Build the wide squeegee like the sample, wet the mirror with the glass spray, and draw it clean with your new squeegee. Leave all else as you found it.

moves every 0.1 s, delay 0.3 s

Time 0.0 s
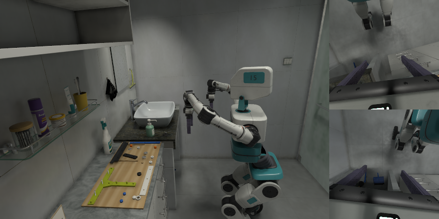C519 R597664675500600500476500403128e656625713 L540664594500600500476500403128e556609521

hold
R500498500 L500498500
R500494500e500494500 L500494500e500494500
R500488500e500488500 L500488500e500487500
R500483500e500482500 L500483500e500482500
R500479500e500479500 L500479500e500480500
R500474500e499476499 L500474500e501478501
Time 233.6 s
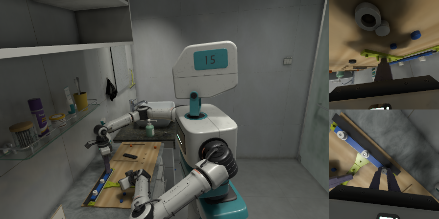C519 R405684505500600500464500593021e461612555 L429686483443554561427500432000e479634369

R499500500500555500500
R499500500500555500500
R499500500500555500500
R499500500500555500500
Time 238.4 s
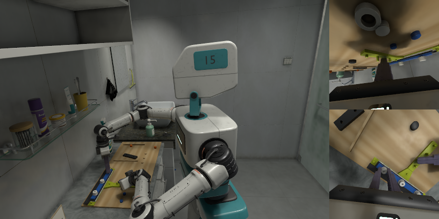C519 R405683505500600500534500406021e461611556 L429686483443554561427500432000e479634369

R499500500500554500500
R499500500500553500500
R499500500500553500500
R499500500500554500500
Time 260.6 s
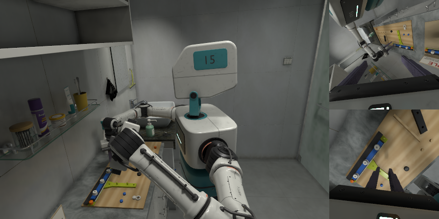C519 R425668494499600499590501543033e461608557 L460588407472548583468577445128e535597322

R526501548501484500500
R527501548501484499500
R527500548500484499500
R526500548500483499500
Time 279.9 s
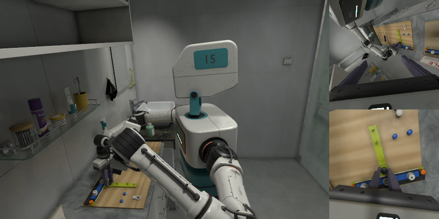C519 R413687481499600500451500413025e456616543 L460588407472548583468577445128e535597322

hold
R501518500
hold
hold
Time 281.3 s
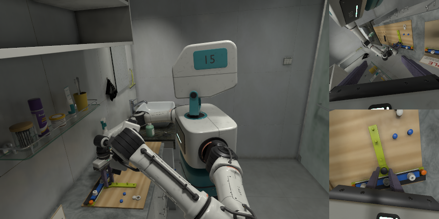C519 R413688481500600500451500413035e456616543 L460588407472548583468577445128e535597322

R500487500
R500479500
R501471500499502500500
R502468499500504500500
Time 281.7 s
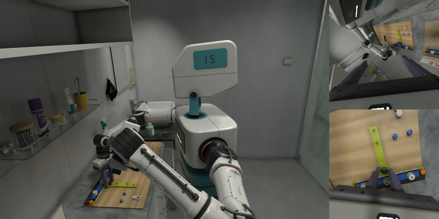C519 R413686481500600500451500413034e456616543 L460588407472548583468577445128e535597322

R504471497500509500500
R508478495500514500500
R511486493500522500500
R514493490500529500500
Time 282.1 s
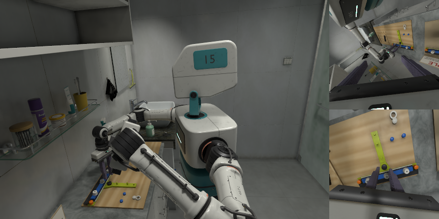C519 R413673481500600500447500415034e456611544 L460588407472548583468577445128e535597322

R516498489500532500500
R517500489500534499500
R517500489500534499500
R517501489500534500500
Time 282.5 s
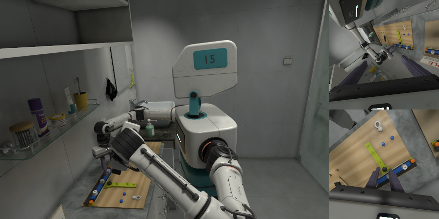C519 R418668478499600500424499435034e455608543 L460588407472548583468577445128e535597322

R517501489500535500500e499499497
R517500489500535500500
R517500488500535500500
R517500488499534500500
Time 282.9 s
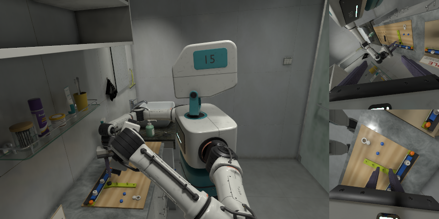C519 R426668472500600500401500486034e455609542 L460588407472548583468577445128e535597322

R517500489499534500500
R517500489500535500500
R517500489500535500500
R517500489500534500500
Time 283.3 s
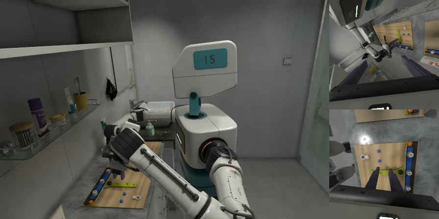C519 R433668467500600500407500537034e454609539 L460588407472548583468577445128e535597322

R517501489500535499500
R517501488499535499500
R517500488499534500500
R517501489500533500500
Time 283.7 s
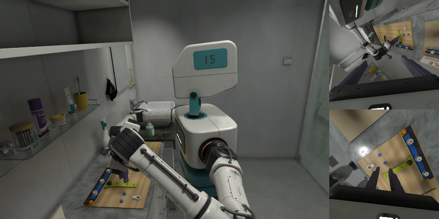C519 R441668462500600500438499579034e453610536 L460588407472548583468577445128e535597322

R515504490500531500500
R512508492500526500500
R509514494500518500500
R506519496500512500500
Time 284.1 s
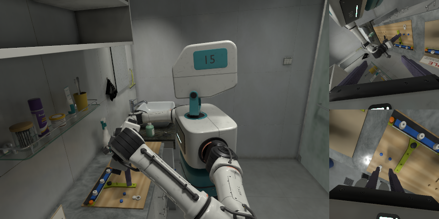C519 R448669457500600500484500599034e453611532 L460588407472548583468577445128e535597322

R503519498
R500516500
R500512500
R500506500
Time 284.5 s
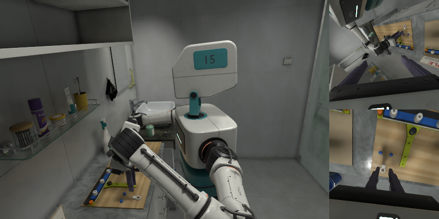C519 R452675455500600500509500600034e452615530 L460588407472548583468577445128e535597322

R500502500
hold
hold
R500500500500501500500
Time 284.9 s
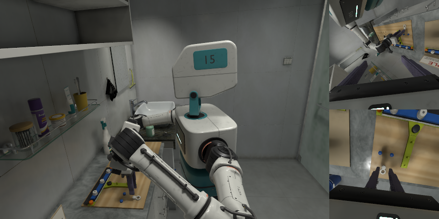C519 R452679455500600500509500600034e453617530 L460588407472548583468577445128e535597322

hold
hold
R500504500
R500508500
R500515499
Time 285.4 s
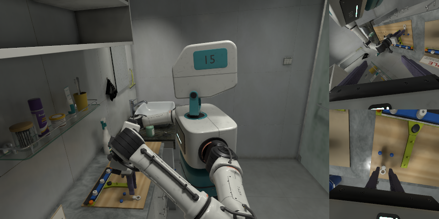C519 R451679455500600500510500599034e453617530 L460588407472548583468577445128e535597322

R500520498500501500500
R500518498
R500513499
R500508500
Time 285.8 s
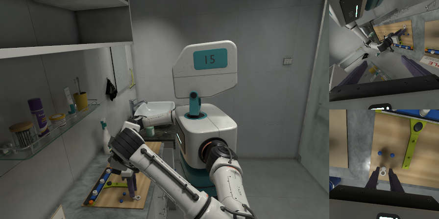C519 R452683455500600500510500599034e453619530 L460588407472548583468577445128e535597322

R500505500
hold
R500501500
R500500500500500500475
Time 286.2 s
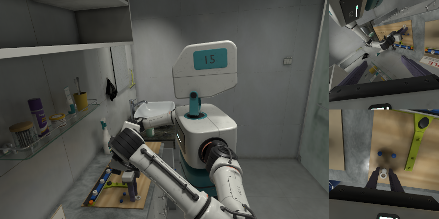C519 R452689454500600500511500599034e454622529 L460588407472548583468577445128e535597322

hold
hold
hold
hold
hold
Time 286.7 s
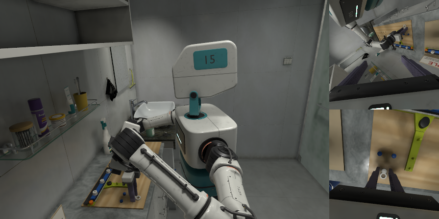C519 R452690454500600500511500599034e454622529 L460588407472548583468577445128e535597322

hold
R500498500
R500495500
R500488500
R500480500
R500471501e497483501
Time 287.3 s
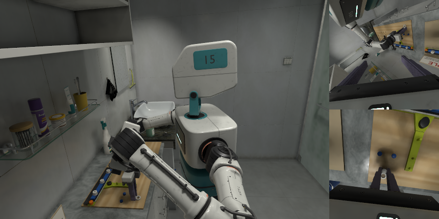C519 R452690454500600500511500599018e454622529 L460588407472548583468577445128e535597322

R499466503e497480504
R498467510
R497473518
R495482529
